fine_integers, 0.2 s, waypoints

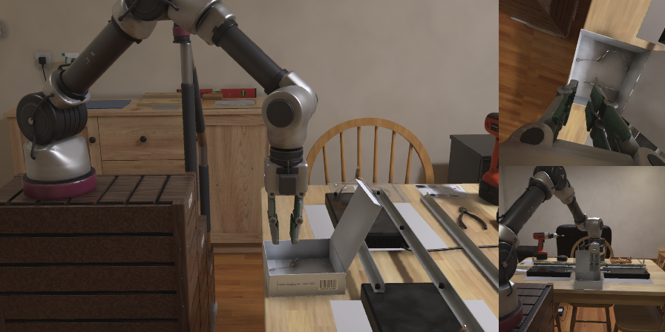R 572 475 120, -1 -2 -100, -4 100 -2, 25. Camera 1578 420 552, -96 -1 -28, -1 100 -1
57167,47532,11991,569,-31341,258,2509

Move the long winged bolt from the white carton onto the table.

57858,50672,9397,577,-31374,97,2509
